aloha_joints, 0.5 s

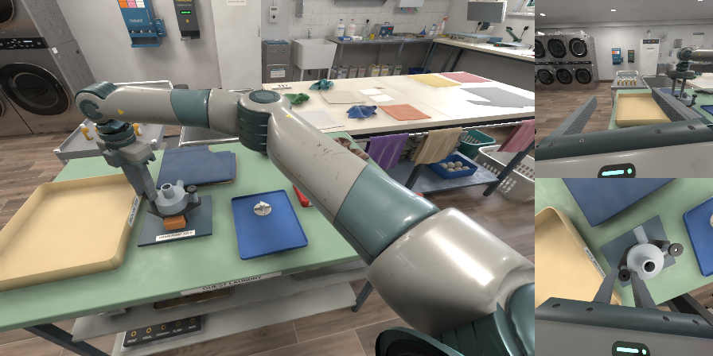R joints 94 -1 -89 62 -87 93 112, 683 83 131, -1 0 -100, -76 -65 1, 35. L joints -23 38 75 140 -87 63 -2, 393 512 303, 97 -22 -7, -21 -97 13, 128. Torso joints 686. Base. Head -25 40. Camera 131 -33 562, 69 -33 -64, -43 -90 0
[-0.398, 0.657, 1.312, 2.446, -1.517, 1.097, -0.032, 1.00, 1.642, -0.009, -1.548, 1.081, -1.515, 1.624, 1.955, 0.27, 0.686, 0.000, 0.000, 0.000, -0.441, 0.692]

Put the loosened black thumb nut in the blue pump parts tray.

[-0.398, 0.657, 1.312, 2.445, -1.517, 1.097, -0.032, 1.00, 1.647, -0.009, -1.559, 1.087, -1.511, 1.618, 2.413, 0.00, 0.686, 0.000, 0.000, 0.000, -0.441, 0.692]
